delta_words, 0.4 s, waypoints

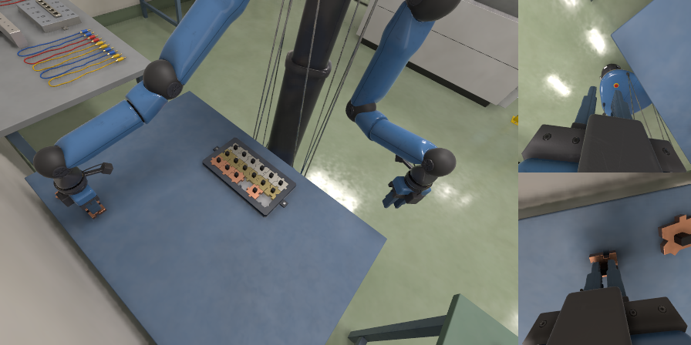R -409 763 367, 1 100 1, -76 0 65, 13. L 527 703 408, 0 100 0, -100 0 -4, 28. Base. Camera 791, 10 81 57, 99 -12 0

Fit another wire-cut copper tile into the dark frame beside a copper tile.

R right 24 up 53 away 6 tipaway 0 close 13 L right 0 B500500500
